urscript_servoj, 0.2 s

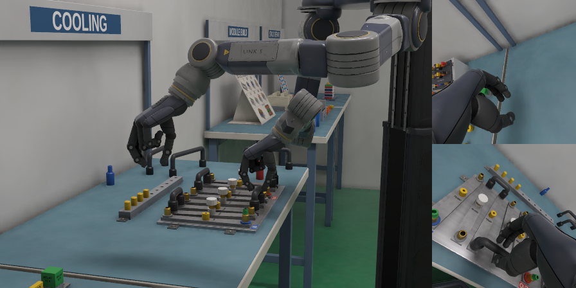R joints 11 10 -78 105 -29 -109 87, 325 -15 74, 0 0 -100, 87 -49 0, 20, tips 15 28 124, 25 63 126, 7 63 126, -9 40 60, -21 40 54. L joints 40 78 -90 81 51 -61 48, 622 188 198, 0 0 -100, -100 1 0, 26, tips 15 -26 124, 24 -67 126, 7 -68 126, -9 -40 65, -22 -38 59. Torso joints 671. Base. Camera 788 1361 440, -24 -95 -18, -97 25 0
servoj([0.1918, 0.1702, -1.3628, 1.8337, -0.5098, -1.8994, 1.5123]) # right
rq_move(203) # right
set_thumb([0.015, 0.028, 0.124]) # right
set_index([0.025, 0.063, 0.126]) # right
set_middle([0.007, 0.063, 0.126]) # right
set_ring([-0.009, 0.040, 0.060]) # right
set_little([-0.021, 0.040, 0.054]) # right
servoj([0.6978, 1.3655, -1.5688, 1.4135, 0.8960, -1.0687, 0.8392]) # left
rq_move(185) # left
set_thumb([0.015, -0.026, 0.124]) # left
set_index([0.024, -0.067, 0.126]) # left
set_middle([0.007, -0.068, 0.126]) # left
set_ring([-0.009, -0.040, 0.065]) # left
set_little([-0.022, -0.038, 0.059]) # left
set_torso([0.671])
set_base([0.000, 0.000, 0.0000])

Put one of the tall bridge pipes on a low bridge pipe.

servoj([0.3388, 0.0272, -1.4037, 1.9165, -0.6470, -1.8293, 1.3355]) # right
rq_move(183) # right
set_thumb([0.015, 0.026, 0.124]) # right
set_index([0.024, 0.068, 0.125]) # right
set_middle([0.007, 0.068, 0.125]) # right
set_ring([-0.009, 0.040, 0.062]) # right
set_little([-0.021, 0.040, 0.056]) # right
servoj([0.6989, 1.3660, -1.5685, 1.4161, 0.8958, -1.0697, 0.8401]) # left
set_thumb([0.015, -0.027, 0.124]) # left
set_middle([0.007, -0.068, 0.125]) # left
set_little([-0.021, -0.038, 0.059]) # left
set_base([0.000, 0.000, 0.0003])
